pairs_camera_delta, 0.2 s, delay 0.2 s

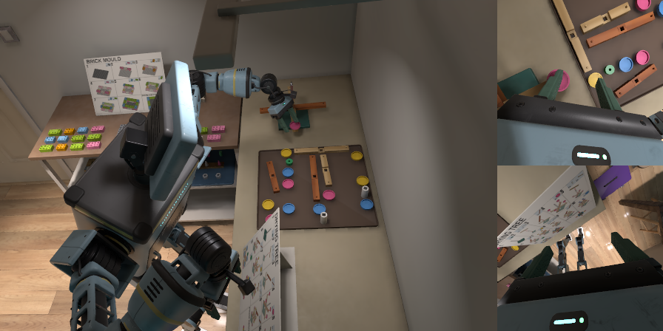R -54 303 910, 12 65 75, -39 73 -56, 110. L 184 -177 1641, 48 76 43, -61 65 -46, 62. Base. Camera 1274, -12 -65 -75

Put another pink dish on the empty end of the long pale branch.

R: position x=+0 y=-1 z=-1 rotation rx=+0.0 ry=+0.1 rz=-0.1 | L: position x=-2 y=+88 z=-56 rotation rx=+1.1 ry=+8.9 rz=+10.2 grip=-5 | base forward=+0 left=+0 turn_left=+0.0
